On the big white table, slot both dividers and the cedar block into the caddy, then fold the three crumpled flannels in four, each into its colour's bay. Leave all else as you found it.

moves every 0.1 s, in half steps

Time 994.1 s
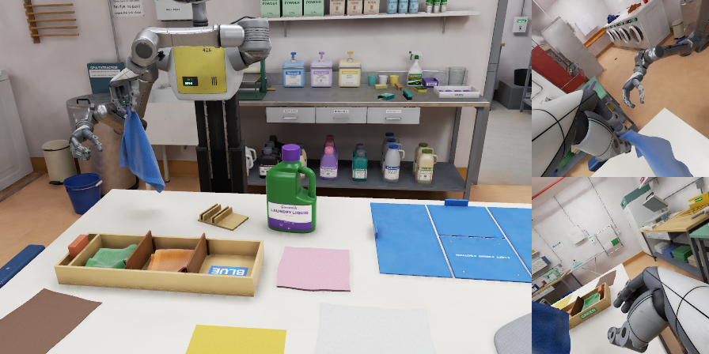C524 R339635636573542447441500419032t515527634i525575635m506575635r489575631e340648762 L389590608500600501595500469000t517459635i526446636m507446636r489449632e495537624

Lt503474490
Lt503474490
Lt503474490
Lt503474490
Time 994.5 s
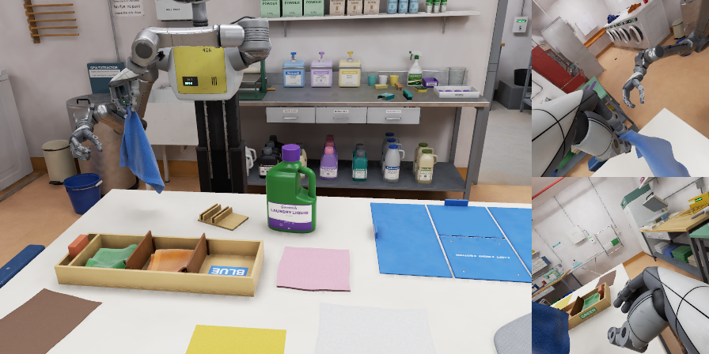C524 R339635636573542447441500419032t515527634i525575635m506575635r489575631e340648762 L389590608500600501595500469000t517459635i526446636m507446636r489449632e495537624

Lt503474490
Lt503474490
Lt503474490
Lt503474490
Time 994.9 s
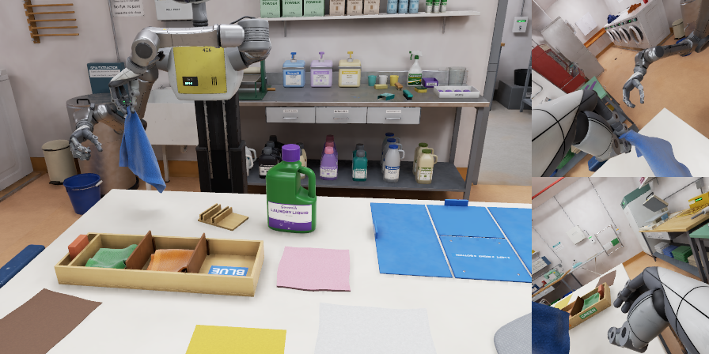C524 R339635636573542447441500419032t515527634i525575635m506575635r489575631e340648762 L389590608500600501595500469000t517459635i526446636m507446636r489449632e495537624

Lt503474490
Lt503474490
Lt503474490
Lt503474490
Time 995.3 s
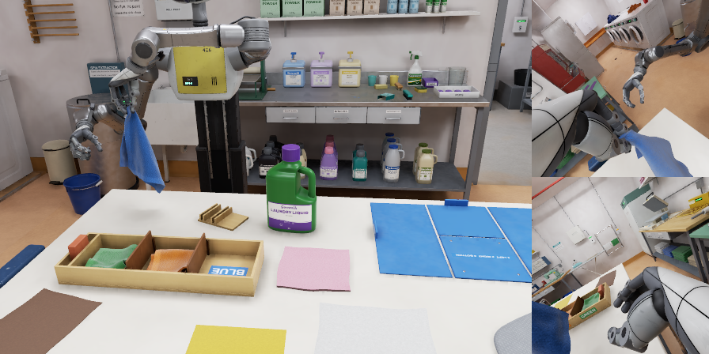C524 R339635636573542447441500419032t515527634i525575635m506575635r489575631e340648762 L389590608500600501595500469000t517459635i526446636m507446636r489449632e495537624

Lt503474490
Lt503474490
Lt503474490
Lt503474490
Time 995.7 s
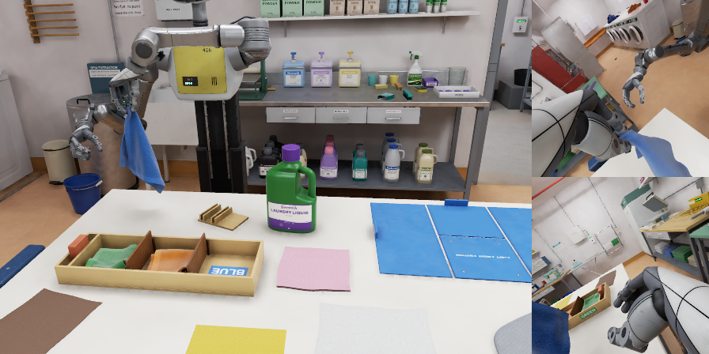C524 R339635636573542447441500419032t515527634i525575635m506575635r489575631e340648762 L389590608500600501595500469000t517459635i526446636m507446636r489449632e495537624

Lt503474490
Lt503474490
Lt503474490
Lt503474490
R505498497500494500500 L504498503500506500500t503474490
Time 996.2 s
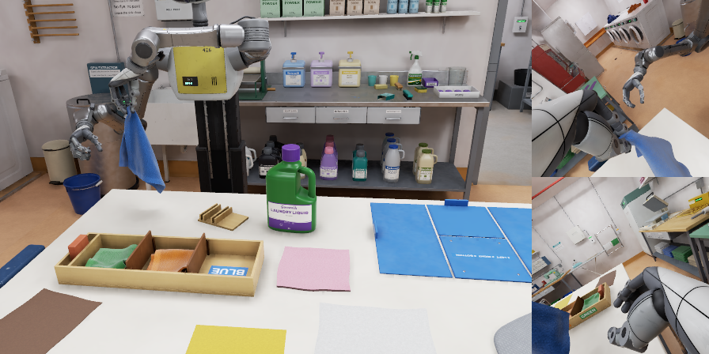C524 R339635636573542447441500419032t515527634i525575635m506575635r489575631e340648762 L389590608500600501595500469000t517459635i526446636m507446636r489449632e495537624

R508496489500488500500 L504498503500514500500t503474490
R513496477499476503500 L503500501500528500500t503474490
R518494466499466503500 L501500502500542500500t503474490
R522494457501458502500 L501500502500552500500t503474490e451528497
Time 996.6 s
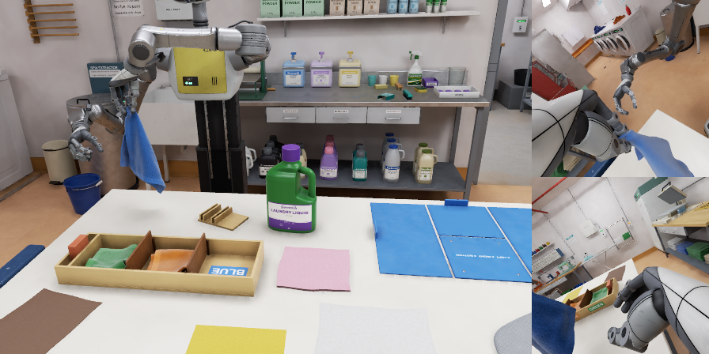C524 R342635631580543459455499411032t515527634i525575635m506575635r489575631e329644757 L389590608500600500588500452000t517459635i526446636m507446636r489449632e491541623

R525494453502454504500e418460414 L501498502500554500500t503474490
R525492453500454504500e433462402 L504498503500556500500t503474490
R527490452500454504500e445464396 L505498504499556498500t503474490
R527488452499452503500e458464386 L505496504499558498500t503474490
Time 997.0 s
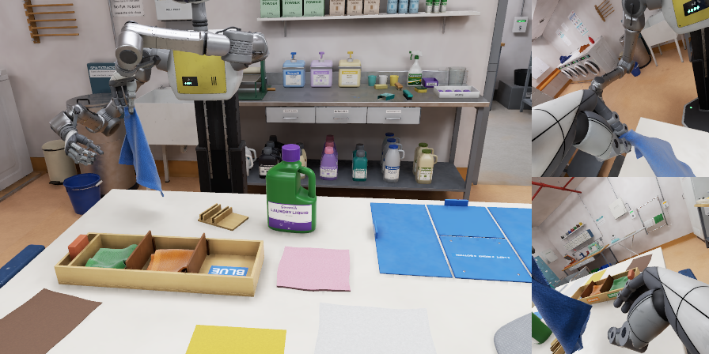C524 R347634622589545487486499401032t515527634i525575635m506575635r489575631e315637739 L389590608500600500562501422000t517459635i526446636m507446636r489449632e480545623

R529490453499452503500 L505496504499558498500t503475490
R529492453500454504500 L502498504500556500500t503475490
R531492456500458504500 L502498504499552498500t503475490
R538494469502464504500 L505498504499542498500t503475490
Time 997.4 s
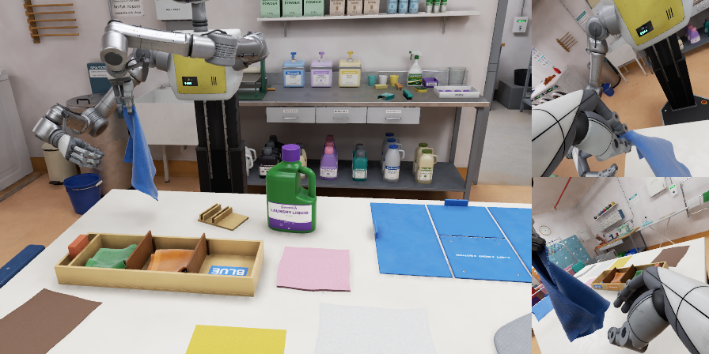C524 R353633613587546516519499402032t515527634i525575635m506575635r489575631e311630716 L388590608499600501527501404000t517459635i526446636m507446636r489449632e467546626

R546498485501474502500 L505498504499532498500t503475490
R553502502499486503500 L505496504499518498500t503475490
R555506514 Lt503475490
R545506517 Lt503475490
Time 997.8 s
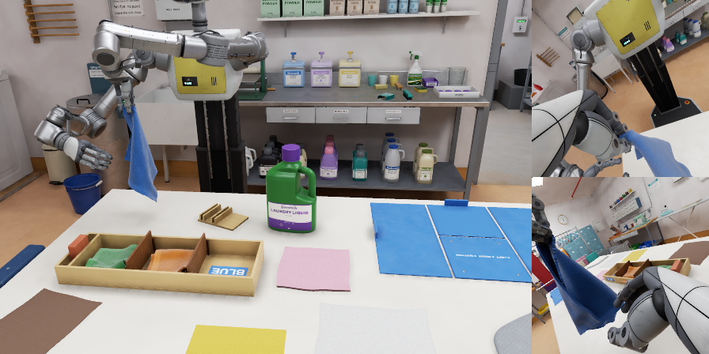C524 R362634612584547527531500405032t515527634i525575635m506575635r489575631e313630709 L389590608500600501513501401000t517459635i526446636m507446636r489449632e461546627

R532504513500500500500 Lt503475490
R517502507 Lt503475490
R508500503 Lt503475490
L504500503500502500500t503475490
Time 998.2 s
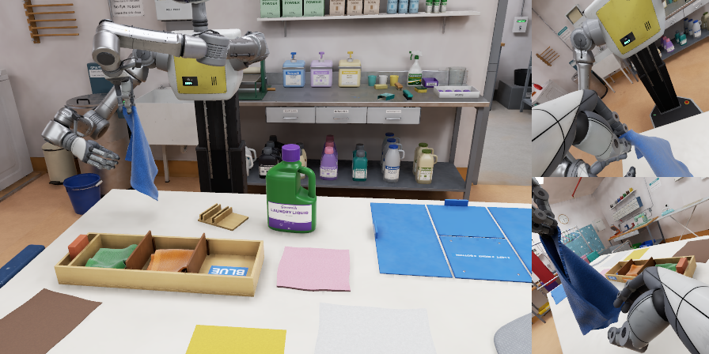C524 R366635614584547527531500405032t515527634i525575635m506575635r489575631e314631710 L389590608500600500513500401000t517459635i526446636m507446636r489449632e461546628

Lt503475490
Lt503475490
Lt503475490
Lt503475490
